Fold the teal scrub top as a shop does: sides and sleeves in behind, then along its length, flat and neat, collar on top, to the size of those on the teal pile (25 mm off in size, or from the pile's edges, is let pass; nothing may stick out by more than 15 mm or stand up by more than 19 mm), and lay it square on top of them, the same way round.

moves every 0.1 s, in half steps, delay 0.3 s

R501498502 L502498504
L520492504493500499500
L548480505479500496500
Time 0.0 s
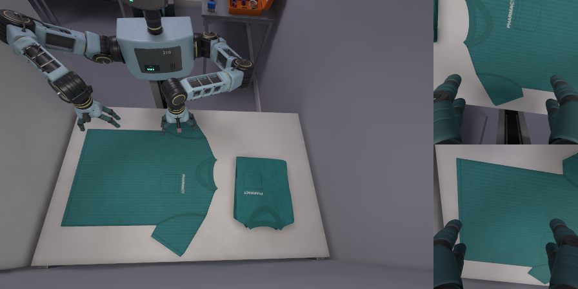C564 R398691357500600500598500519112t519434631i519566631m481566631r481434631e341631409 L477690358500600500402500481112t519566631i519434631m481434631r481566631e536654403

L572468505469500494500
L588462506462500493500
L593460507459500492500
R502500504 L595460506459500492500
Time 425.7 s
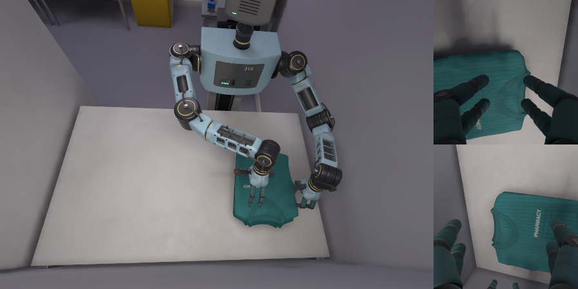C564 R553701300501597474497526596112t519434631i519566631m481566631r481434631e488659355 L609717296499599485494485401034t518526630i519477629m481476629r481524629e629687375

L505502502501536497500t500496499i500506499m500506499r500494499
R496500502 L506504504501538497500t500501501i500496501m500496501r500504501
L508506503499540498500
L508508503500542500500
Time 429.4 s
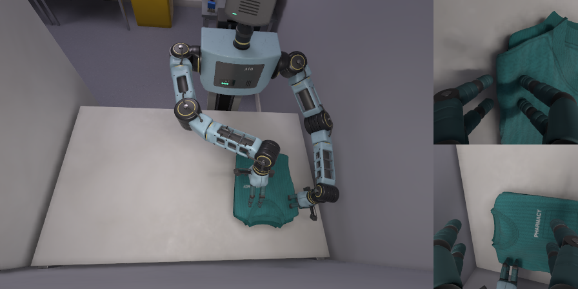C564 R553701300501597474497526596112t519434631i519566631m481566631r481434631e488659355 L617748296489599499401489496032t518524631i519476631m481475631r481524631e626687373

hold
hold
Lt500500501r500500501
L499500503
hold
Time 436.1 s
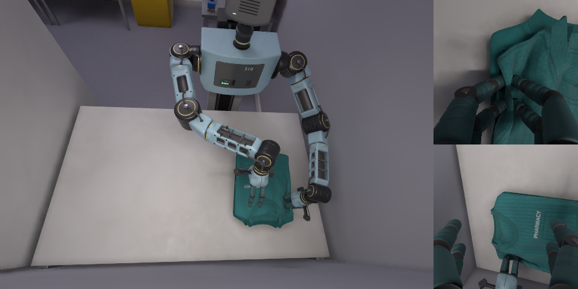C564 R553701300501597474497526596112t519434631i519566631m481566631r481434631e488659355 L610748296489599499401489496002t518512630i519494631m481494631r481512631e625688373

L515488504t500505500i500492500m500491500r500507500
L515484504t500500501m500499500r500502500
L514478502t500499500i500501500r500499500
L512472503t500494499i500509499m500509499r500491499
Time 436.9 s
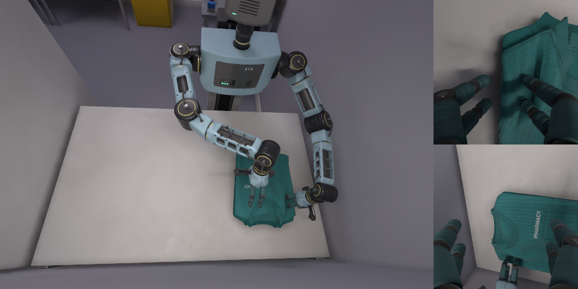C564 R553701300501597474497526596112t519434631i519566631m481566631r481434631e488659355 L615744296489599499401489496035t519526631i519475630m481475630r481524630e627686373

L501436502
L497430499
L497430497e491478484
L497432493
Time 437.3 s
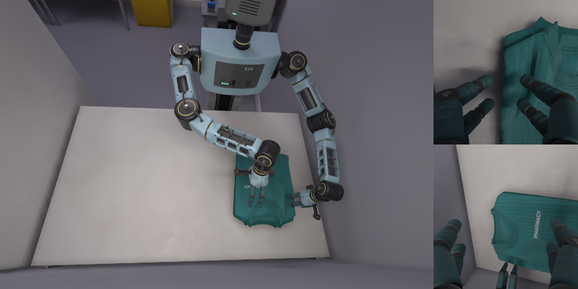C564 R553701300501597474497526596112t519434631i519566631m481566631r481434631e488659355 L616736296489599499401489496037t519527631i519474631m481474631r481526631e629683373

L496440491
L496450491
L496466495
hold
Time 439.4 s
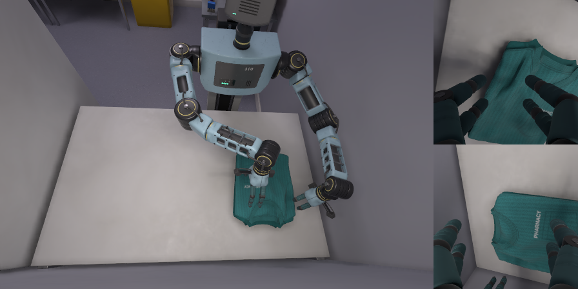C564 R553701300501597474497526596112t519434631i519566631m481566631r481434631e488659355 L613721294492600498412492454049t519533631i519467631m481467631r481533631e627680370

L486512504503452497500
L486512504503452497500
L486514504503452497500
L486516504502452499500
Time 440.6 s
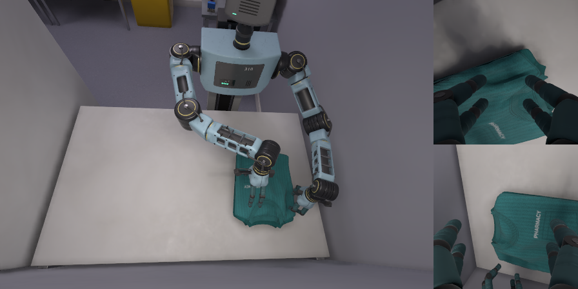C564 R553701300501597474497526596112t519434631i519566631m481566631r481434631e488659355 L608729294498600499471498404049t519533631i519467631m481467631r481533631e622685370

L490522502502466499500
L490524502502470499500
L490534502501480497500
L491546504
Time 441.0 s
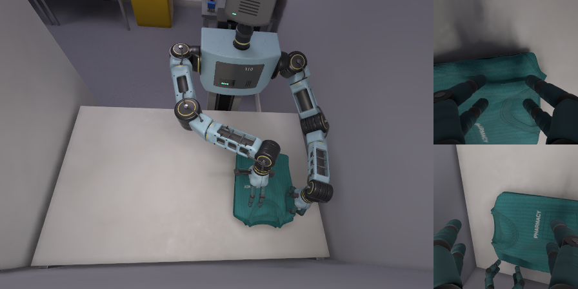C564 R553701300501597474497526596112t519434631i519566631m481566631r481434631e488659355 L606733294499600499492499400049t519533631i519467631m481467631r481533631e620687370

L495542504
L497532503500498500500
L497522503
L497518503
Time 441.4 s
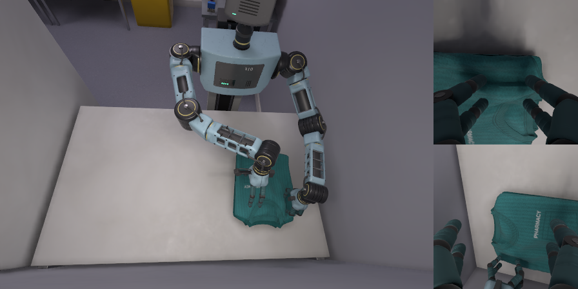C564 R553701300501597474497526596112t519434631i519566631m481566631r481434631e488659355 L605739294500600500503500400049t519533631i519467631m481467631r481533631e618689370

L497518503
L499516503
hold
hold
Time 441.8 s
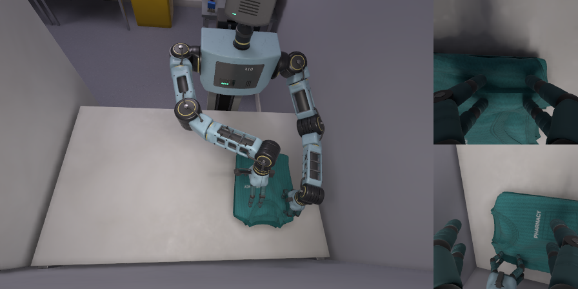C564 R553701300501597474497526596112t519434631i519566631m481566631r481434631e488659355 L605743294500600500504500400049t519533631i519467631m481467631r481533631e618690370

L497488503
L497472503
L497456503
L497446503497500499500
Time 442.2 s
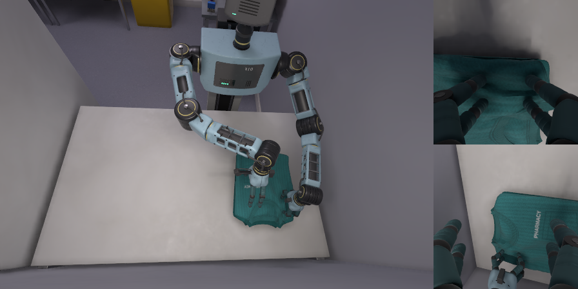C564 R553701300501597474497526596112t519434631i519566631m481566631r481434631e488659355 L605745294500600500504500400049t519533631i519467631m481467631r481533631e617690370

L498438505496500500500
L501432506491500500500
L501428508489500500500e519496509
L501426513488500499500
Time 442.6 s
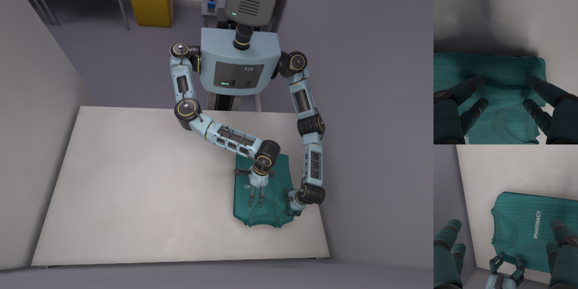C564 R553701300501597474497526596112t519434631i519566631m481566631r481434631e488659355 L605738294500600499504499400049t519533631i519467631m481467631r481533631e620688370

L502426514488500499500
L501428517488500499500
L502432519489500500500
L502438519489500500500e531482510
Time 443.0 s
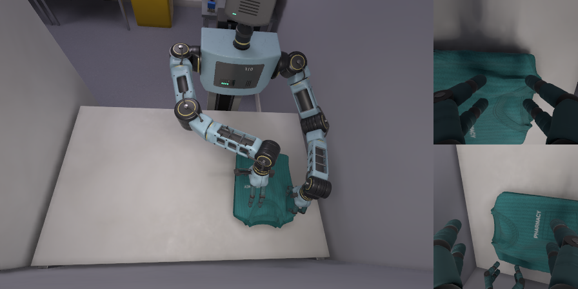C564 R553701300501597474497526596112t519434631i519566631m481566631r481434631e488659355 L605727295500600493504493400049t519533631i519467631m481467631r481533631e624688372

L504446518491500500500e530478508
L503454516494500501500
L500468511
L499482507498500501500
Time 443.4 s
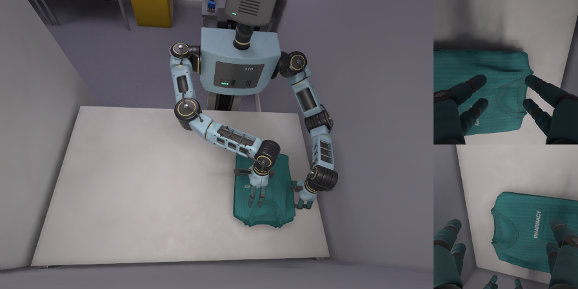C564 R553701300501597474497526596112t519434631i519566631m481566631r481434631e488659355 L606716297501599487504487401049t519533631i519467631m481467631r481533631e629686374

hold
hold
hold
L488508503502500499500t500495500i500505500m500505500r500495500
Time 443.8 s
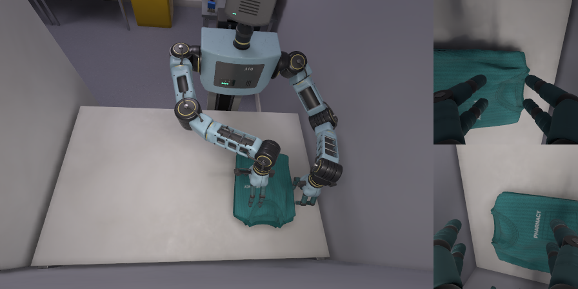C564 R553701300501597474497526596112t519434631i519566631m481566631r481434631e488659355 L606712298500599484504484401049t519533631i519467631m481467631r481533631e631684375

L478520501504500500500
L470534500506500499500t500495500
L465542500509500500500t500496500i500505500m500504500r500496500
L461550500509500500500t500494499i500509499m500509499r500492499
L461556500511500500500t500498500i500502500m500503500r500497500
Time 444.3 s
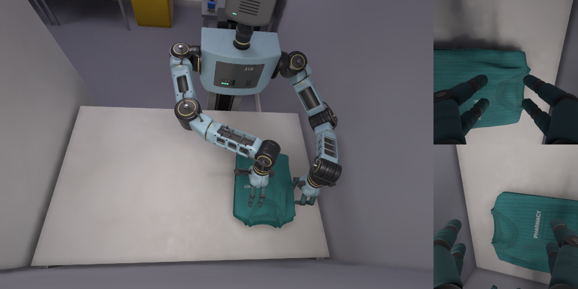C564 R553701300501597474497526596112t519434631i519566631m481566631r481434631e488659355 L605714299500599486504486401042t519529631i519471631m481471631r481529631e629685374

L463560501511500500500t500494498i500509498m500509498r500491498
L468564501511500500500t500501501i500498501m500498501r500501501
L472564501511500500500r500502501
L477564502509500500500t500503501i500496501m500496501
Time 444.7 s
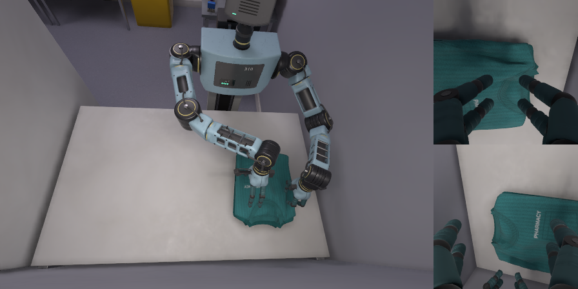C564 R553701300501597474497526596112t519434631i519566631m481566631r481434631e488659355 L599722298500600492504492400032t519524631i519476630m481476631r481524630e625687372

L483562501509500500500
L487560501
L492552501
L495546502
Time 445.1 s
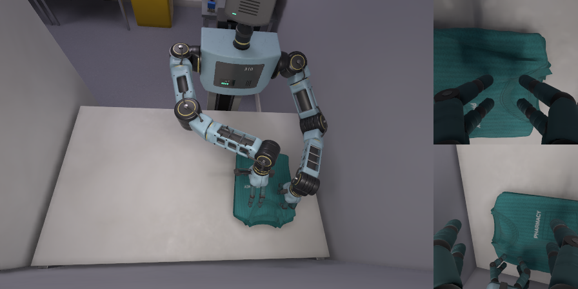C564 R553701300501597474497526596112t519434631i519566631m481566631r481434631e488659355 L595733298500600498504498400034t519525631i519475631m481475631r481525631e620689371

L497534503500500500500
L497526503
L497520503
L497518503
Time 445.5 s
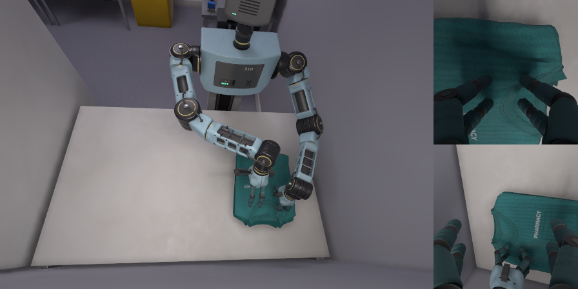C564 R553701300501597474497526596112t519434631i519566631m481566631r481434631e488659355 L594742298500600500504500400034t519525631i519475631m481475631r481525631e618691371

L497516503
L499516503
L499516503
L499516503
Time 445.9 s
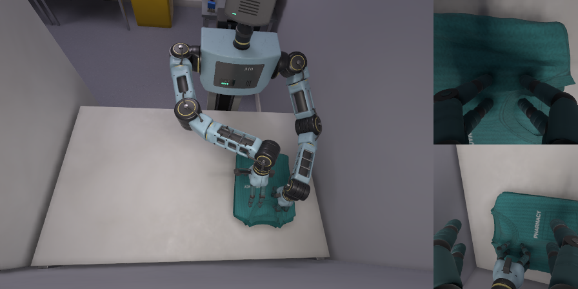C564 R553701300501597474497526596112t519434631i519566631m481566631r481434631e488659355 L594745298500600500504500400034t519525631i519475631m481475631r481525631e617692371

hold
Lt500501500
Lm500499500
Li500499500
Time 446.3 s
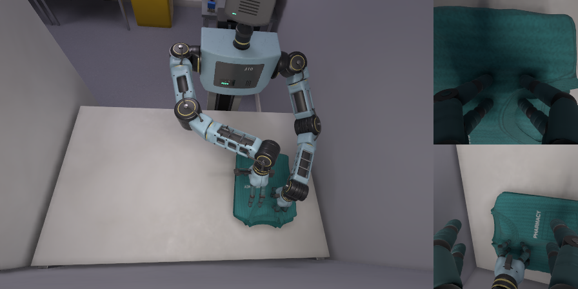C564 R553701300501597474497526596112t519434631i519566631m481566631r481434631e488659355 L594748298500600500504500400034t519525631i519475631m481475631r481525631e617693371

L498502501
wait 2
Lm500499501
hold
L499502503
L499504503i500499501
L499506503
Lt500501501
hold
Lm500498500
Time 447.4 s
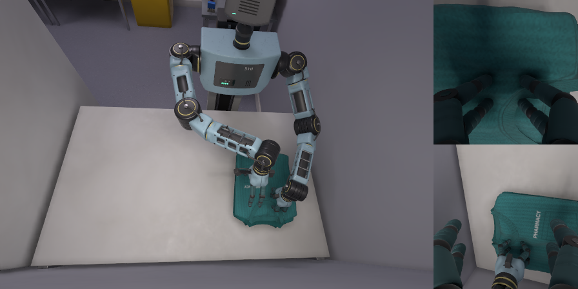C564 R553701300501597474497526596112t519434631i519566631m481566631r481434631e488659355 L594748298500600500504500400035t519525631i519475631m481475631r481525631e617693371

hold
Lt500502500
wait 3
L499492503t500501500
L499478503
L499468503i500498500
L497462503
L497470503t500499500i500500499m500501500
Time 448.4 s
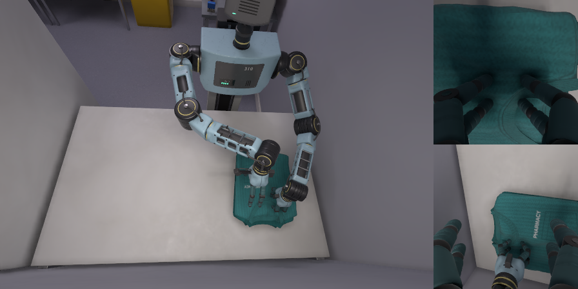C564 R553701300501597474497526596112t519434631i519566631m481566631r481434631e488659355 L594748298500600500504500400036t519526631i519474631m481474631r481525631e617692371

Li500501500m500501500
L499492503i500501500
hold
hold
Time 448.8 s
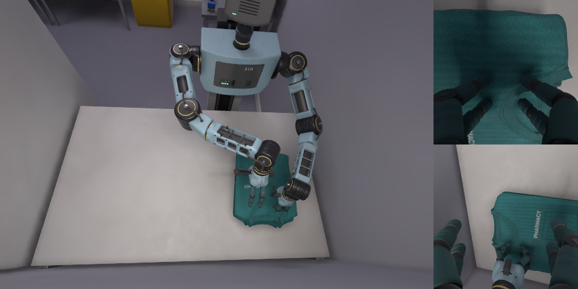C564 R553701300501597474497526596112t519434631i519566631m481566631r481434631e488659355 L593743298500600500504500400036t519526631i519474631m481474631r481525631e618691371

hold
L500486504t500512500i500489500m500489500r500512500
L502474505497500499500t500523500i500477500m500477500r500524500e503500501
L507460506496500500500t500533500i500466500m500466500r500534500e508498503
L510452507496500500500t500530500i500468500m500468500r500532500
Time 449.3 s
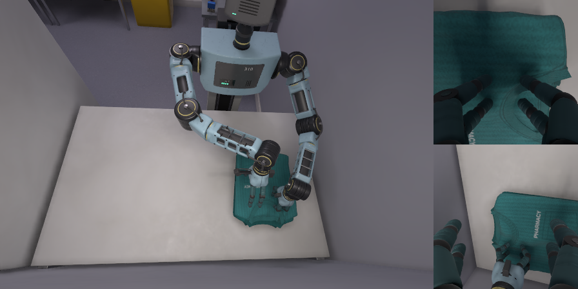C564 R553701300501597474497526596112t519434631i519566631m481566631r481434631e488659355 L594742298500600500504500400038t519527631i519473631m481473631r481527631e618691371

L511446510494500501500i500478499r500522499
L514440511494500501500t500509499
L516438512493500499500
L517436514493500499500
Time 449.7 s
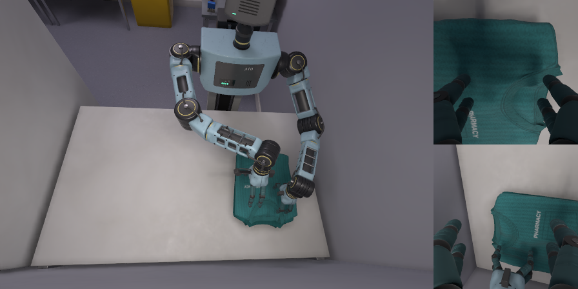C564 R553701300501597474497526596112t519434631i519566631m481566631r481434631e488659355 L595735299500600497504497400109t519563632i519438632m481438632r481562632e621691372

L521436517491500500500
L522436519491500500500
L522438521491500500500i500499500
L525440522491500500500e539474513
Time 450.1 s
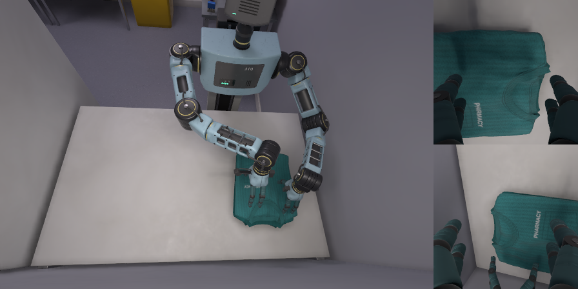C564 R553701300501597474497526596112t519434631i519566631m481566631r481434631e488659355 L598725300500600493504493400112t519566631i519435631m481434632r481565631e626689374

L525444522493500499500e543464514
L522448521494500501500e541464514
L522454519496500500500e534468513
L519462518496500500500e525480511
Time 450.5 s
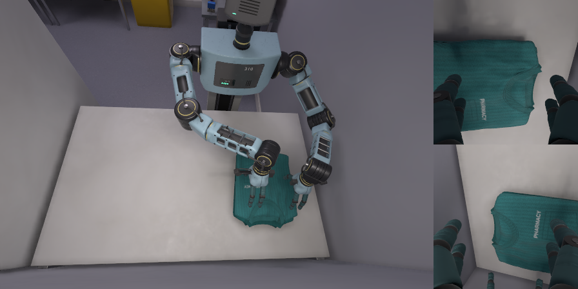C564 R553701300501597474497526596112t519434631i519566631m481566631r481434631e488659355 L602716303500599487504487401112t519566631i519434631m481434632r481565631e632685377

L512476512
hold
hold
L499496503
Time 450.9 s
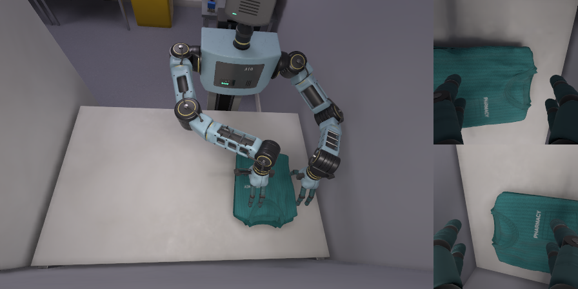C564 R553701300501597474497526596112t519434631i519566631m481566631r481434631e488659355 L606710306500599485504485401112t519566631i519434631m481434632r481565631e637681379

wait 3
L498498501500506500500t500494500i500506500m500506500r500495500
L502498499500514500500t500488500i500512500m500512500r500489500
L503500497500520500500t500488500r500489500
L505500496499524498500t500489499i500511499m500510499r500489499
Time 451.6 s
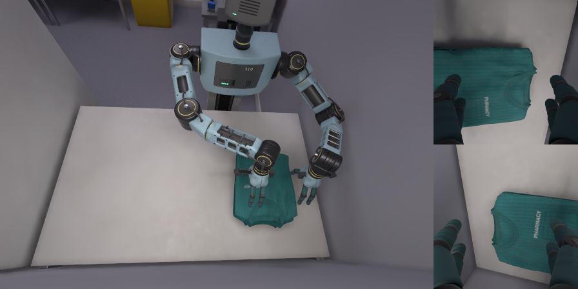C564 R553701300501597474497526596112t519434631i519566631m481566631r481434631e488659355 L606709306500599485504485401112t519566631i519434631m481434632r481565631e638681379

L505502496499526498500t500489499i500510499m500510499r500490499
L505502496500528500500t500489500i500511500m500510500r500489500
L506502495502532499500t500487500i500512500m500511500r500488500
L506504495502534499500t500487500i500512500m500512500r500488500
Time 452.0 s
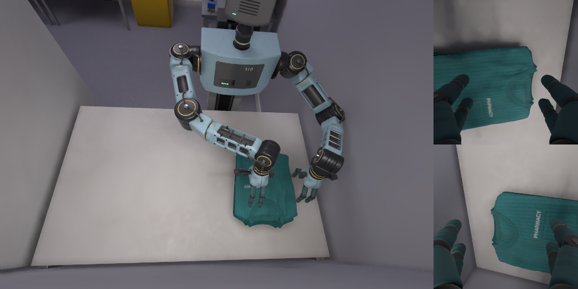C564 R553701300501597474497526596112t519434631i519566631m481566631r481434631e488659355 L607709305499599485493484401088t519551631i519447631m481447632r481553631e638681379

L507506492499536498500t500488500i500512500m500511500r500488500
L506508493499536498500t500488500i500512500m500511500r500488500
L507508492499538498500t500493500i500512500m500512500r500488500
L508510494502540499500t500495500i500511500m500512500r500489500
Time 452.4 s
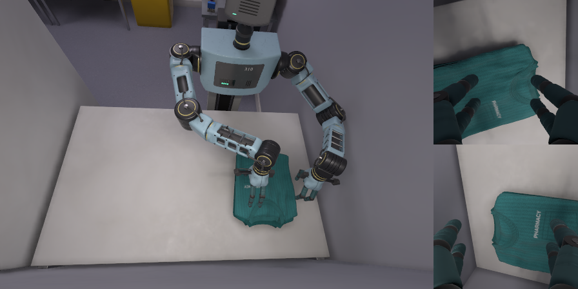C564 R553701300501597474497526596112t519434631i519566631m481566631r481434631e488659355 L608710304496599486475485404060t519536631i519460631m481459631r481540631e638680379

L507512492502540499500t500496500i500505500m500505500r500495500
L507516492500542500500t500499500i500501500r500499500
L506518493499542498500t500494499i500508498m500508498r500492498
L506520495499544498500t500499500i500501500m500502500r500499500
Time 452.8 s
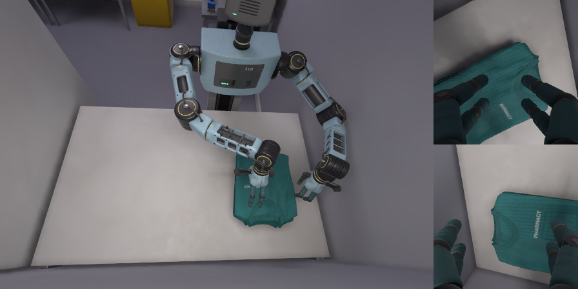C564 R553701300501597474497526596112t519434631i519566631m481566631r481434631e488659355 L610712302494599487455486412039t519527631i519472631m481472632r481527631e638679378

L506522495501544497500t500496499i500507498m500508498r500493498
L508524494501544497500t500502501i500499501m500499501r500501501
L507526492501544497500m500499500
L507528492500542500500
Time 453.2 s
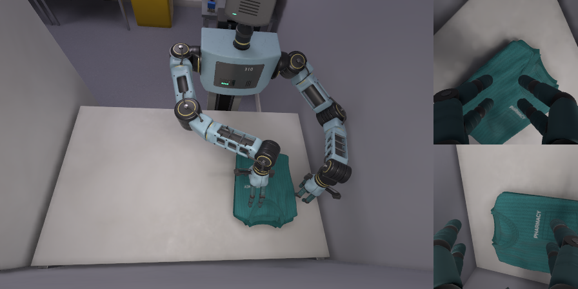C564 R553701300501597474497526596112t519434631i519566631m481566631r481434631e488659355 L611715301492599489435486425031t519523631i519476631m481476631r481523631e638679378

L506530493500542500500
L505530496500542500500r500501500
L505532496499542498500
L505532496499542498500
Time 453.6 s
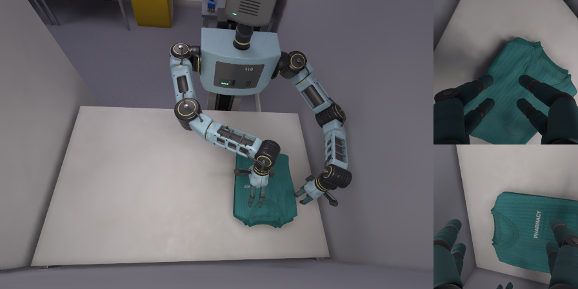C564 R553701300501597474497526596112t519434631i519566631m481566631r481434631e488659355 L613720299490599492419487443033t519525631i519476631m481476631r481524631e636679377

L505534496499540498500
L505536496501538497500
L505536496501536497500
L505536496501536497500
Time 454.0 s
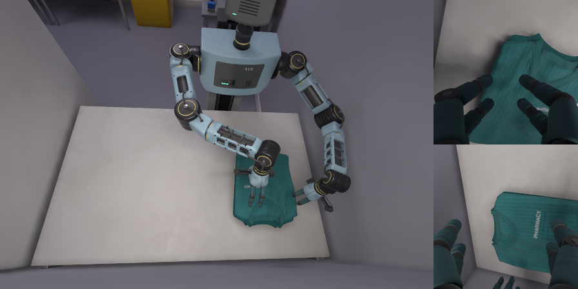C564 R553701300501597474497526596112t519434631i519566631m481566631r481434631e488659355 L614725298489599495407488464033t519525631i519476631m481476631r481525631e635680376

L505534498499534498500
L504534498500532500500
L502540499500522500500
L502548499
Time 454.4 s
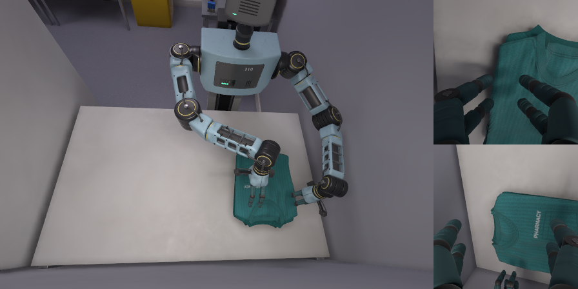C564 R553701300501597474497526596112t519434631i519566631m481566631r481434631e488659355 L615731297489599498402489484033t519525631i519476631m481476631r481525631e632681374

L502556499
L502558499
L500548500
L499536503
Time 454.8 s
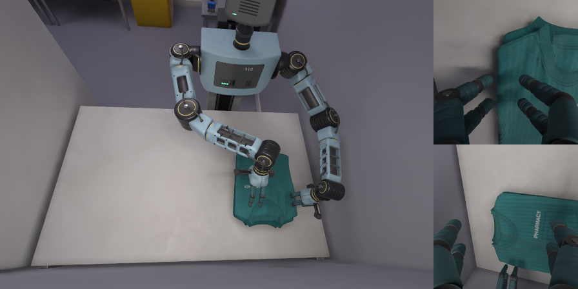C564 R553701300501597474497526596112t519434631i519566631m481566631r481434631e488659355 L616739297489599500401489496033t519525631i519476631m481476631r481525631e630682373

L497526503
L497522503
hold
hold
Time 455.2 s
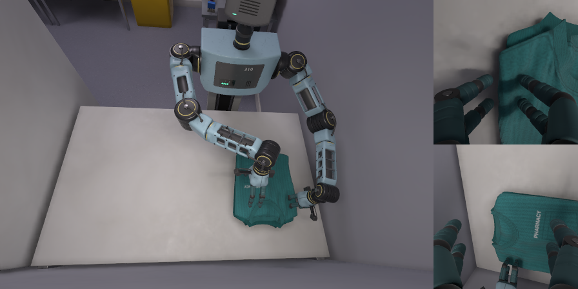C564 R553701300501597474497526596112t519434631i519566631m481566631r481434631e488659355 L616746296489599500401489496033t519525631i519476631m481476631r481525631e628684373

L499502503
hold
Lt500500499
hold
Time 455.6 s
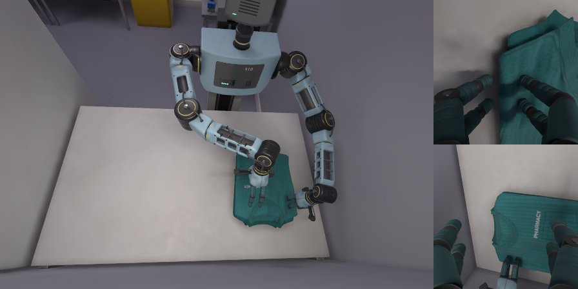C564 R553701300501597474497526596112t519434631i519566631m481566631r481434631e488659355 L616749296489599500401489496033t519525631i519476631m481476631r481525631e627685373

Lt500494500i500506500m500505500r500495500
Lt500496500
Lt500496500i500506500r500495500
Lt500495500i500506500m500505500r500494500
Li500506500m500504500r500494500
Lt500495500i500506499m500504500r500494499
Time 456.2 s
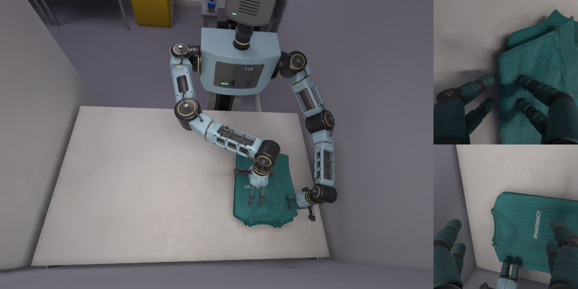C564 R553701300501597474497526596112t519434631i519566631m481566631r481434631e488659355 L616749296489599500401489496026t519522631i519480631m481479631r481522631e627685373

Lt500495500i500506500m500504501r500494500
Lt500495500i500506500m500504500r500493499
Lt500495500m500505500
Lt500494500i500505500m500506500r500493500
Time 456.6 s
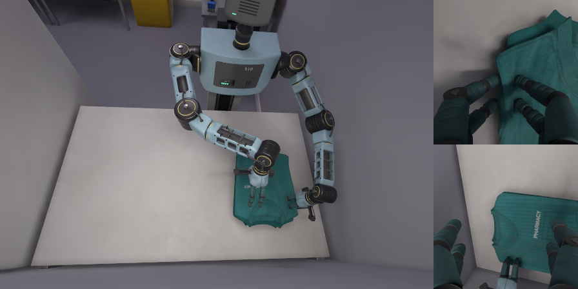C564 R553701300501597474497526596112t519434631i519566631m481566631r481434631e488659355 L616749296489599500401489496015t519518631i519486631m481484631r481519632e627685373

Lt500494500i500506500
Lt500494500i500506500m500505500r500494500
L499500503499502498500t500493499i500506499m500506500r500492499
Lt500498499i500507499m500506500r500491499
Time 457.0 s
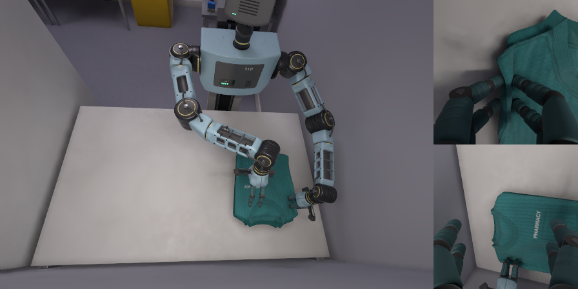C564 R553701300501597474497526596112t519434631i519566631m481566631r481434631e488659355 L616749296489599500401489496005t519513632i519491632m481489631r481514632e627685373

Li500504499m500506500r500496499
Lm500507499r500497498
Lt500491496i500512494m500510495r500486494
Lt500480490i500527483m500524484r500470483
